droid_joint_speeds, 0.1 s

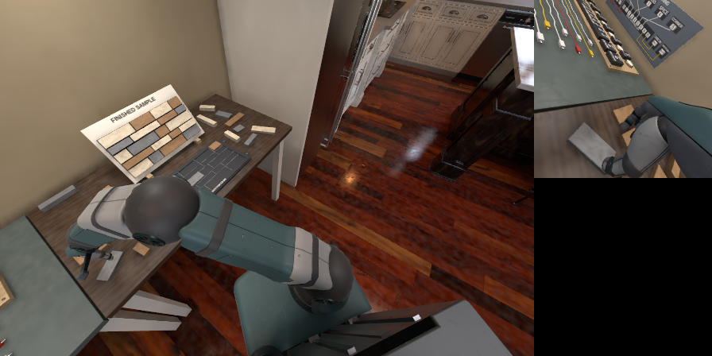R joints -62 47 84 11 -4, 369 603 898, 4 -2 -100, 42 91 0, 34, tips 15 13 124, 15 80 125, 6 44 74. Torso joints 629. Base. Camera 10 148 1573, 57 -20 -80, -33 -94 0

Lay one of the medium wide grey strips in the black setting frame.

[-0.03, 0.22, -0.02, -0.20, 0.03, 0.65, 0.000, 0.000, 0.000, 0.000, 0.000, 0.000, 0.000, 0.000, 0.000, 0.000, 0.000, 0.000, 0.00]
